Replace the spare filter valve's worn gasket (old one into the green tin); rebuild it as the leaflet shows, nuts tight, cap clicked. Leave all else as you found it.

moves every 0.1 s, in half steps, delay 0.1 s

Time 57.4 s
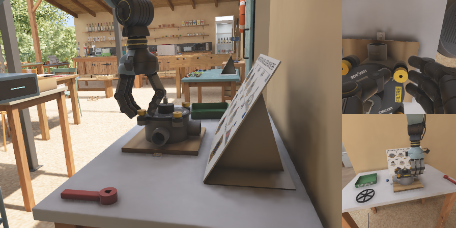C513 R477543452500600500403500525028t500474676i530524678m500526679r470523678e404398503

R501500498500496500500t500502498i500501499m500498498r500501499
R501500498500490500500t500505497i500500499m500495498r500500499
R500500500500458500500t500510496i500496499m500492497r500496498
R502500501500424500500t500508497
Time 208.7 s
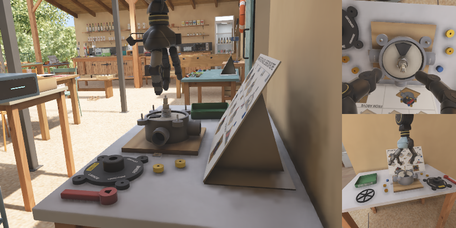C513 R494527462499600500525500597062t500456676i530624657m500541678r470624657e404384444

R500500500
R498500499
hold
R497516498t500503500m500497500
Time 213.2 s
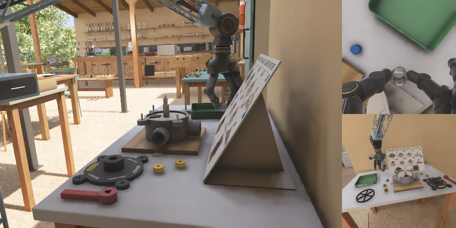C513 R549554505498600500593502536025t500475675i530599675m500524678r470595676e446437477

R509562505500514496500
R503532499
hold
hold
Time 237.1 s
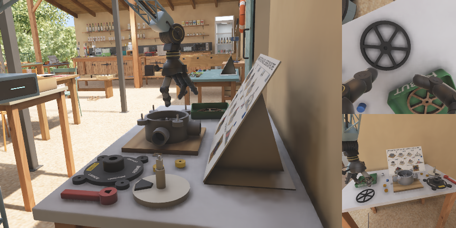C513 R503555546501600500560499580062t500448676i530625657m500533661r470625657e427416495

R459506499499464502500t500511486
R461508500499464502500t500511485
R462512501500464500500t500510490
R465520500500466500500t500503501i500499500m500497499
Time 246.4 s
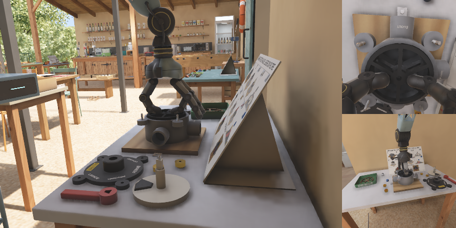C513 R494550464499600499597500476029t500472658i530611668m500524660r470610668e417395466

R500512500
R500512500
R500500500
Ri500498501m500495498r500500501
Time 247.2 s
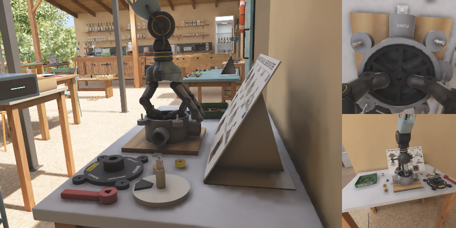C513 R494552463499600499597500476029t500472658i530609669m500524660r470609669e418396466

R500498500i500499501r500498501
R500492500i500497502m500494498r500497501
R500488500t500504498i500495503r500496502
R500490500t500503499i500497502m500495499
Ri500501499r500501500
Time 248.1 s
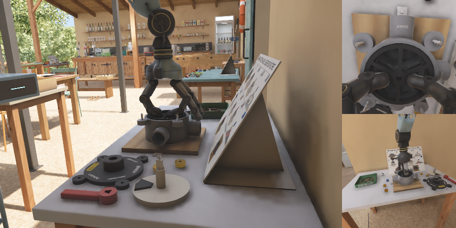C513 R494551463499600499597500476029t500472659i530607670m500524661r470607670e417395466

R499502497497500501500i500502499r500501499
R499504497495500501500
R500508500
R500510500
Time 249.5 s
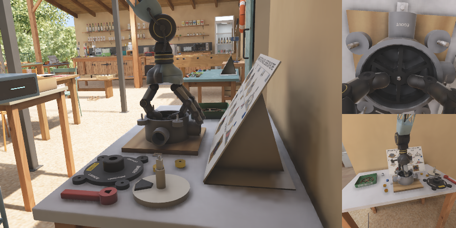C513 R494554463499600497597501476029t500472658i530610668m500525661r470610668e419397468

R498500499500502500500
Rt500498500m500502500
R497494501t500497500m500502500
R499472502
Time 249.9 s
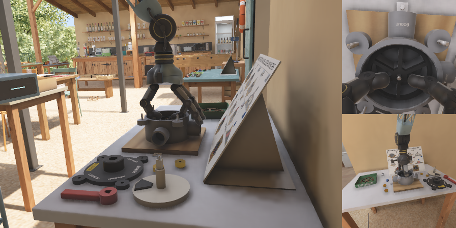C513 R494554463498600497597501475031t500472658i530610668m500526661r470610668e419398468

R500446500
R501426498501500498500t500499500i500504497r500504497
R500424493t500501500i500509494r500509494
R497436470503500499500i500511492r500511492
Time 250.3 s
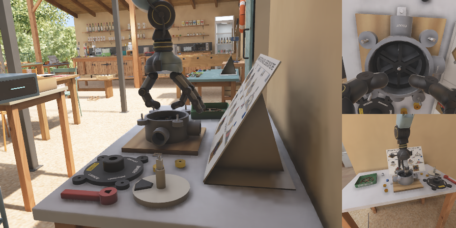C513 R494543463499600497597500475034t500469658i530612667m500527661r470612667e414393467

R497456450505500499500i500509493m500500499r500510493
R499478455505500499500i500506495r500506495
R501492479r500504497
Ri500502498r500502498
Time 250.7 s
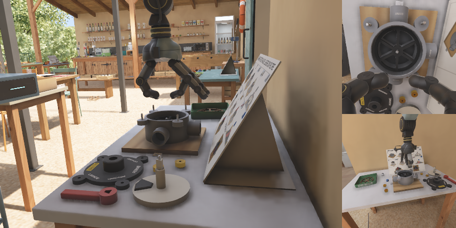C513 R494535455500600500597500475033t500471658i530623658m500527660r470623659e408388461

R499500502
hold
hold
hold
Rt500493507m500508507
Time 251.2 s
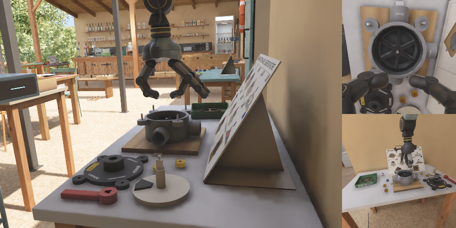C513 R494535456500600500597500475033t500470658i530624657m500527660r470624657e408387460

Rt500475518m500527518
Rt500452520m500549519
Rt500451512m500553510
Rt500463502
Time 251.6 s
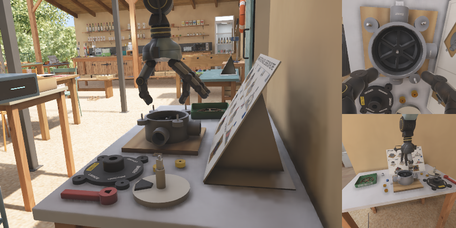C513 R494536456500600500597500475102t500439679i530624657m500564680r470624657e408388460

Rt500477496m500517497
hold
hold
R499502478500486500500t500500499m500499500
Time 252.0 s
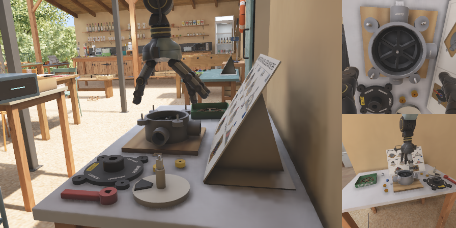C513 R494536456500600500597500475152t500409676i530624657m500590678r470624657e408388460

R499504455500474500500t500504500m500495500
R498506441500466500500t500508500m500492500
R497506442500466500500t500510500m500490500
R498506445500466500500t500511500m500490500
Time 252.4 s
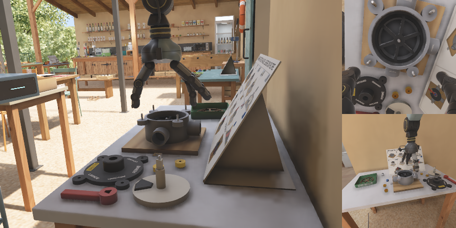C513 R493536447500600500600500493145t500414676i530624657m500583678r470624657e409388455

R497506442500466500500t500509500m500489500
R498506441500466500500t500507500m500489500
R497506442500466500500t500506499m500489499
R499506443500468500500t500506499m500489500
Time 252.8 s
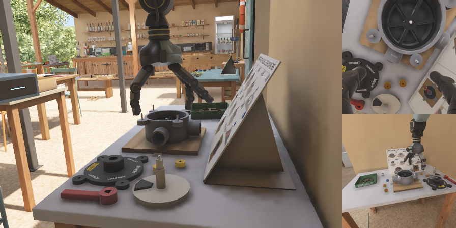C513 R493538436500600500598500518121t500425677i530624657m500569678r470624657e410388447

R499506443500468500500t500507499m500489500
R499506443500466500500t500508500m500489500
R497506442498466499500t500508500m500489500
R497506442498466499500t500509500m500489500
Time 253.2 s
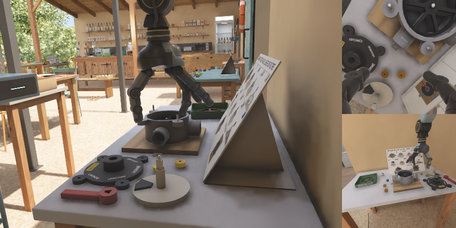C513 R492539424500600500591500541100t500433676i530624657m500556678r470624657e410389438

R497506442500466500500t500509500m500488500
R498506441500466500500t500509500m500488500
R497508442500468500500t500509500m500488500
R499506443500468500500t500509500m500488500
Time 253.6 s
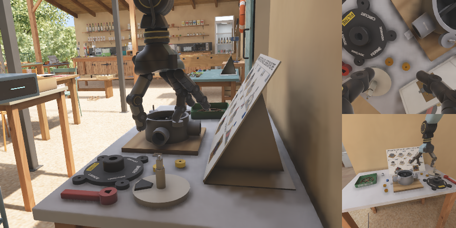C513 R492540413500600500579500561077t500442676i530624657m500542678r470624657e410390430

R499506443500466500500t500509500m500488500
R498506441498466499500t500510500m500489500
R496506444498466499500t500511500m500495500
R498506445500466500500t500512500m500496500
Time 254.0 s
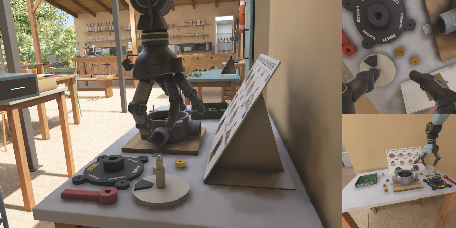C513 R491542401500600500562500578053t500452676i530624657m500529678r470624657e409392421

R499506443500466500500t500512500e500512465
R498506441500468500500t500512500m500499500e499512467
R498506445498468499500t500501500m500498500e496512463
R497506442497468501500t500503499i500497503m500494498r500497503
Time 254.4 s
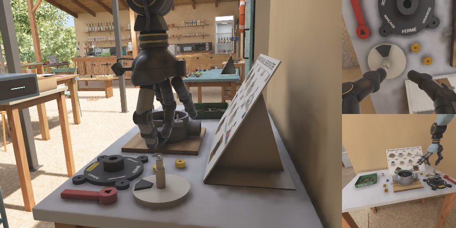C513 R491543390500600501542500591038t500465676i530624657m500527678r470624657e409394413

R497506447500468500500t500503500i500501500m500501500r500501500
R499504467500480500500t500506500m500502500
Rm500503501
Rt500501500m500498500
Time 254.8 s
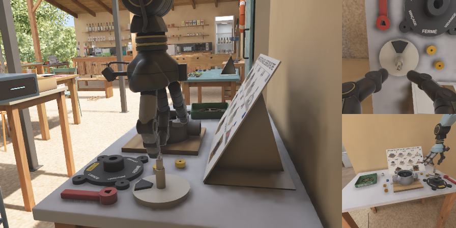C513 R490544381500600500525500597034t500469676i530624658m500526678r470624658e408397405

R499500502500500500500t500503498i500498502m500493498r500498502
Rt500501500i500502498m500501500r500501499
Rt500501500i500502498
R502514501i500502498
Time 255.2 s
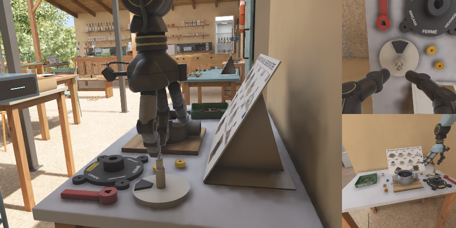C513 R490544381500600500525500597029t500471675i530623659m500523677r470623659e408397405

R500542500i500502498r500502498
R498562499
R498564499i500503497
R500552500
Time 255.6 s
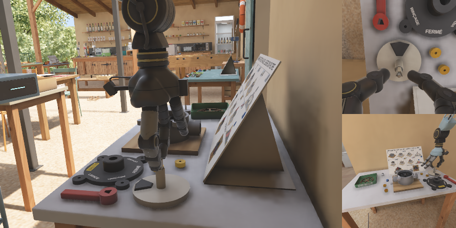C513 R490553381500600500525500597032t500471676i530622659m500526678r470623659e411400404

R500540500
R500526500
R499510502r500503497
hold
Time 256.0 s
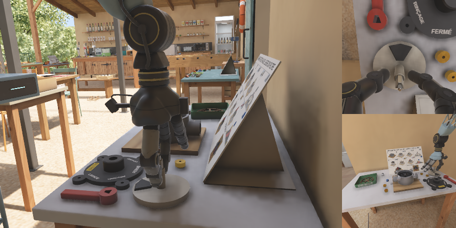C513 R490560381500600500525500597032t500471676i530622659m500526678r470623659e415405402

hold
R500500500500498500500
hold
hold
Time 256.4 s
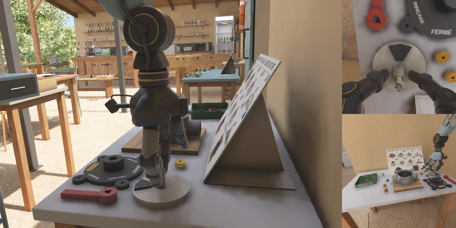C513 R490560381500600500524500597032t500471676i530622659m500526678r470622659e415405402

Rt500501500i500503498m500499500r500502498
Rt500505500m500495500
Rt500508500m500492500
Rt500511500m500490500
Rt500502500m500499500
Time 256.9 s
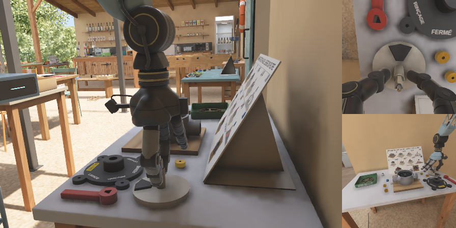C513 R490560381500600500524500597025t500474676i530624657m500523678r470621660e415405402

Rt500504498i500498502m500492497r500502498
Rt500510496i500493506m500482493r500499501
Rt500517493m500473488r500495504
R500496500t500517493i500492506r500492506
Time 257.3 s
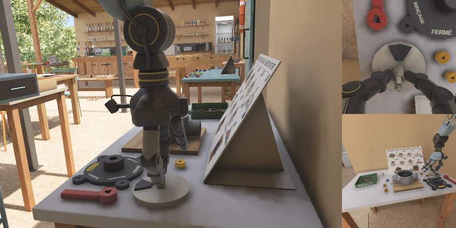C513 R490560381500600500524500597015t500479675i530622659m500518677r470620661e415405402

R500484500t500518493i500492506m500475489r500492506
R501464503i500492506m500475488r500492506
R501430510i500492505r500492505
R500402523i500492505m500474488r500494504
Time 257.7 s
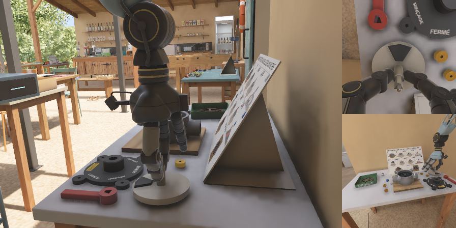C513 R490557382500600500524500597014t500480675i530613666m500517677r470612667e413403403

R501394554i500492505r500497502
R502408583i500492505r500496502
R505436610i500492504r500498501
R507456622
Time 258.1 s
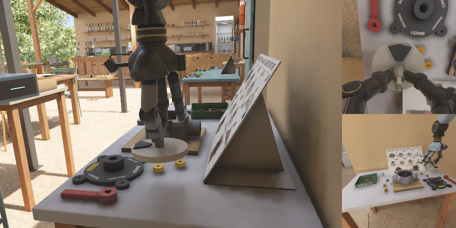C513 R490538391501600500524500597014t500480675i530603672m500517677r470606672e405392411

R506472631i500496502r500497501
R506476631i500496501
R505478633
R506476631i500498501r500495502e499486564
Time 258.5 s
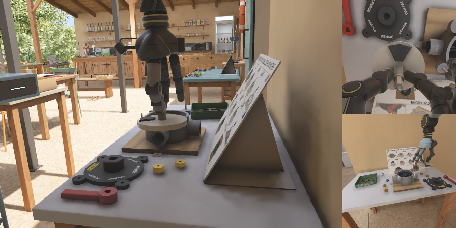C513 R492531417500600500524500597014t500480675i530596676m500517677r470601674e403387423

R506476631
R505478633r500495502
R504492630
R506508624
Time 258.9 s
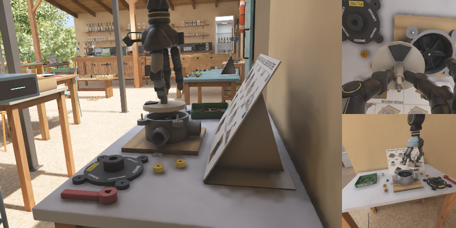C513 R493527443500600500524500597014t500480675i530595676m500517677r470596675e403385436

R503540593502500501500
R502560555
R500548519
R500518504
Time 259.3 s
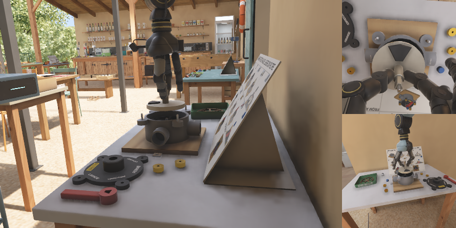C513 R494533463499600500524500597014t500480675i530595676m500517677r470595676e409388444

hold
hold
hold
R500500500501500498500
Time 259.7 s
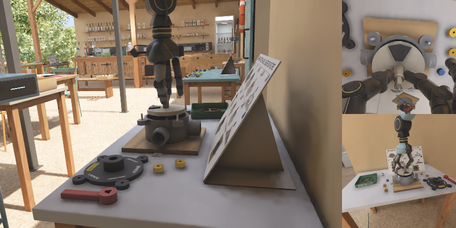C513 R494536463500600500524500597014t500480675i530595676m500517677r470595676e410389444

R497502501
R497504501503498499500
R500508500
R501510498
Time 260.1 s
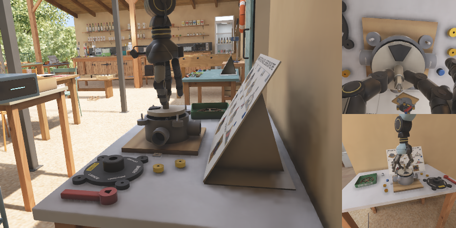C513 R494536464500600501524499597014t500480675i530595676m500517677r470595676e410389443

R501512498
R498510499
R498510499
R498510499
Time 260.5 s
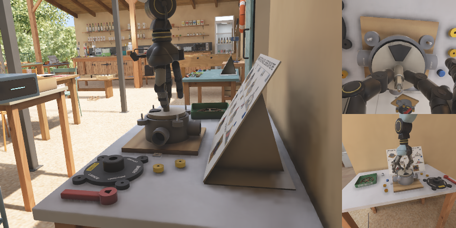C513 R494539463500600502523498597014t500480675i530595676m500517677r470595676e412390443

R500512500
R500510500
R500510500
R500510500
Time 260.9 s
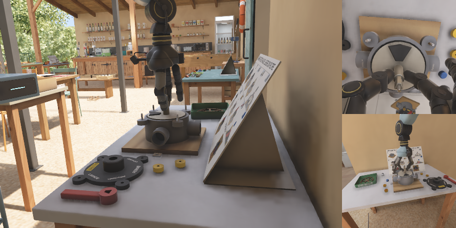C513 R494541463500600502523498597014t500480675i530595676m500517677r470595676e413391443

R500510500
R500508500
hold
R500498500
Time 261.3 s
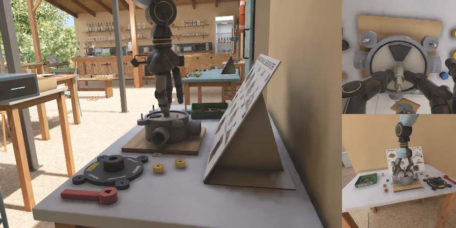C513 R494543463500600502523498597014t500480675i530595676m500517677r470595676e414392443

hold
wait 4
R497500501t500512495m500481492
R497500501498498499500t500504499m500494498
Rt500499500m500501500
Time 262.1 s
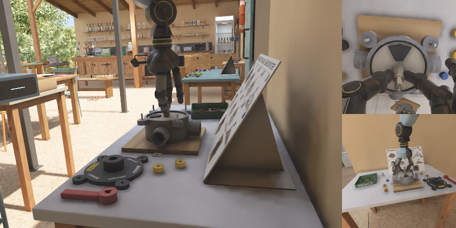C513 R494543463500600502523498597014t500480675i530595676m500517677r470595676e414392443

R500500500500502500500
R500500500t500499500
R500494500t500499500m500500499
R500468500t500497500m500503500
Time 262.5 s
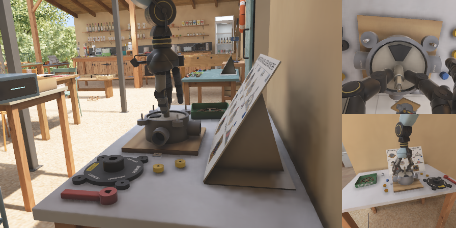C513 R494543463500600501524499597018t500478675i530595676m500519677r470595676e414392443

R502440501t500492500i500511494m500509500r500511494
R511420509500508500500t500488500i500519490m500512501r500517491
R526424520500518500500i500520488m500510500r500517490
R560456545500532500500i500516489m500506500r500515490
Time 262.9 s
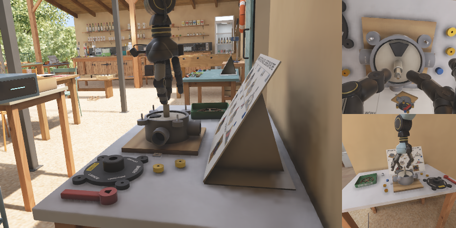C513 R495533464501600501525499597031t500472675i530604672m500526678r470604672e409388444

R589492566501542503500i500506495m500503500r500513490
R607520582501548503500i500506495
R610530581499548502500r500507495
R605532581498548499500i500506495r500504497
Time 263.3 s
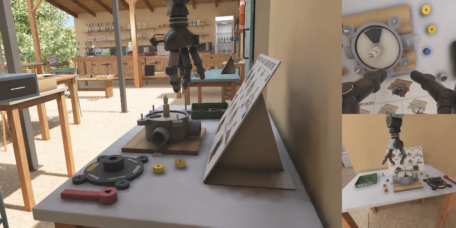C513 R511529475500600501550499586043t500465675i530615665m500532678r470620660e417394451

R607534582499548497500i500505496
R605536581501548498500i500505495
R601536576501548498500i500505496r500502498
R592548568501546498500i500505496
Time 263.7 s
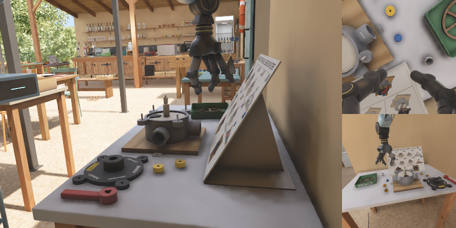C513 R532535491499600500576500565044t500465675i530617663m500532678r470622659e433412465

R583562563499544497500
R563578547499540497500i500505496
R542588532499536497500i500504496
R521572512499526497500
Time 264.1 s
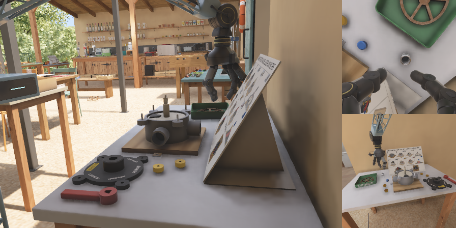C513 R549546504499600500592501538044t500465675i530622660m500532678r470623659e445435476

R509536505501514498500
Ri500501499
R499500497
hold
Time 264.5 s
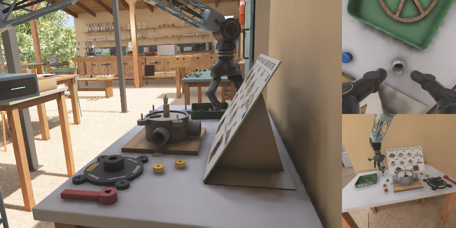C513 R552555506499600500596501526044t500465675i530625657m500532678r470623659e448443478

hold
hold
R499498497
hold
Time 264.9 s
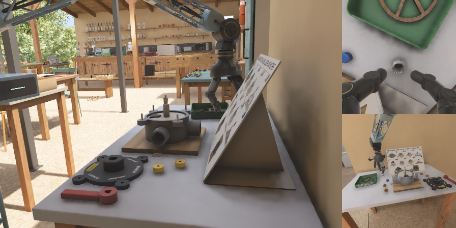C513 R552556506500600500596500527044t500465675i530625657m500532678r470623659e448443478

hold
hold
R500516500
R501534498
R499544497
